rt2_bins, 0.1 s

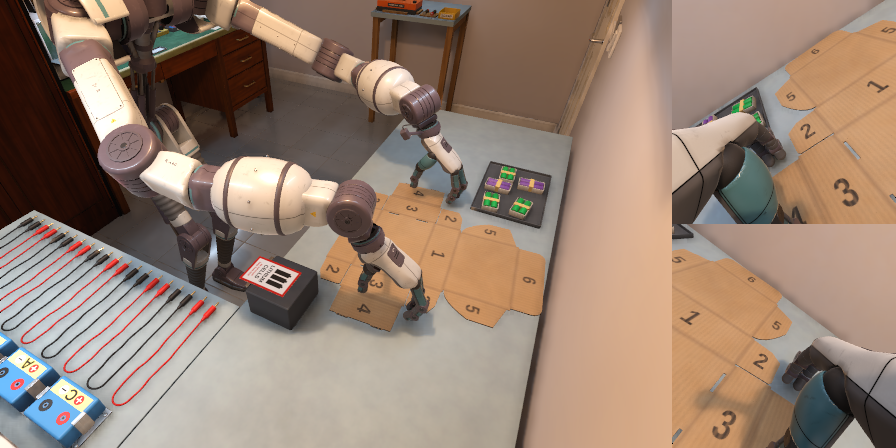R 957 -326 884, -17 -1 -99, 98 6 -17, 90, tips 21 3 153, 30 113 155, 6 113 154. L 923 108 875, -17 -1 -98, -98 -6 17, 90, tips 21 -3 153, 30 -113 155, 6 -113 154. Base. Camera 1126 -866 1582, -36 66 -66, 88 47 -1

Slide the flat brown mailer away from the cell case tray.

0 128 128 126 128 128 128 63 128 128 128 128 128 128 128 128 128 128 128 126 128 128 128 63 128 128 128 128 128 128 128 128 128 128 128 128
